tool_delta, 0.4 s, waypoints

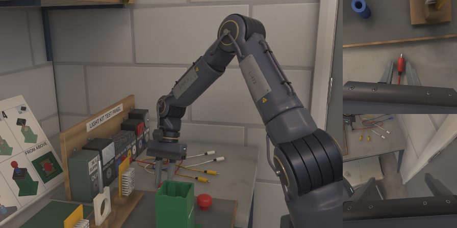R 570 153 1039, -50 78 38, 47 -13 87, 110. L -33 482 981, -12 96 -27, -90 1 43, 26. Base. Camera 1318, -1 27 96, 100 2 0

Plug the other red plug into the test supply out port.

R500500500 L500500500500500500474 B500500500
